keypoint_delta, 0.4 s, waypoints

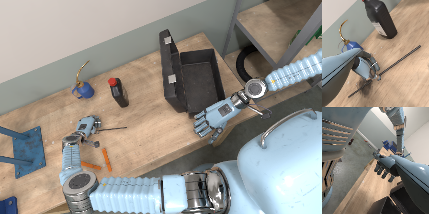R 124 773 236, 3 100 6, -89 5 -45, 0, tips 66 133 68, 24 124 113, 5 129 120, -14 121 115, -33 105 98. L -444 935 306, 1 99 -12, 7 -12 -99, 17, tips 16 -72 127, 25 -104 127, 6 -105 127, -11 -106 122, -27 -109 106. Camera 1832, -10 91 40, 99 11 0

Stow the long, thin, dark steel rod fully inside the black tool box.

R499500500505500503497501499t500501499i500500500m500500500r500500500l500500500 L500503500500500510501498487t500493499i500504501m500505500r500505500l500505500
